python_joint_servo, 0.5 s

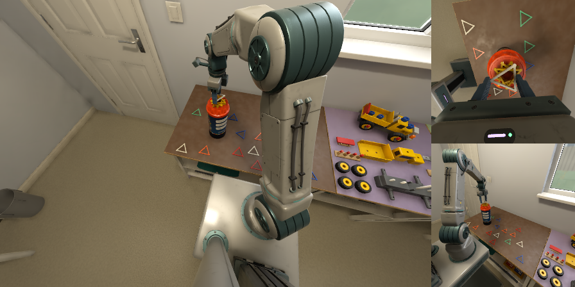R joints -36 26 -4 94 2 60 -55, 495 288 1054, 0 0 -100, 100 -4 0, 56. Torso joints 545. Base. Camera -13 166 1538, 47 12 -87, 24 -97 0
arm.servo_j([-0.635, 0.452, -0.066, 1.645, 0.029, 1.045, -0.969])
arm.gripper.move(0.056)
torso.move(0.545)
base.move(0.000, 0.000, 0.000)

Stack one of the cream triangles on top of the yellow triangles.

arm.servo_j([-0.626, 0.451, -0.065, 1.650, 0.031, 1.040, -0.984])
arm.gripper.move(0.046)
base.move(0.000, 0.000, 0.001)
